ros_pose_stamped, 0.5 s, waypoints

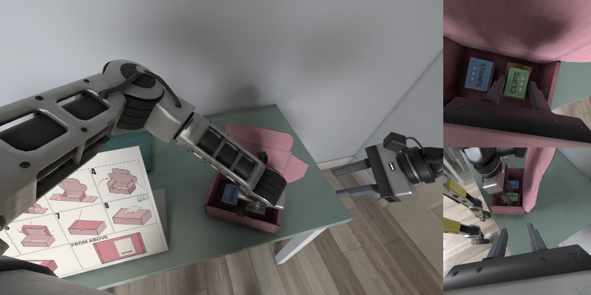R 407 -211 175, 5 64 -77, 98 12 17, 40. L 390 -35 49, 34 -2 -94, -8 -100 0, 48. Base. Head 12 50. Camera 115 16 587, 63 13 -77, 21 -98 0
right_pose: {position: {x: 0.4070, y: -0.2109, z: 0.1749}, orientation: {x: -0.600, y: -0.724, z: -0.280, w: 0.195}}
right_gripper: {position: 0.0403}
left_pose: {position: {x: 0.3897, y: -0.0354, z: 0.0487}, orientation: {x: 0.984, y: -0.040, z: 0.174, w: 0.005}}
left_gripper: {position: 0.0483}
base: {forward: 0.0000, left: 0.0000, turn_left: 0.000}
head: {pan: 0.209, tilt: 0.873}

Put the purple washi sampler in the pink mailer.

right_pose: {position: {x: 0.4074, y: -0.2106, z: 0.1754}, orientation: {x: -0.602, y: -0.723, z: -0.276, w: 0.196}}
left_pose: {position: {x: 0.3914, y: 0.0365, z: 0.1208}, orientation: {x: 0.973, y: 0.169, z: 0.157, w: -0.021}}
base: {forward: 0.0001, left: 0.0002, turn_left: 0.000}
head: {pan: 0.211, tilt: 0.872}
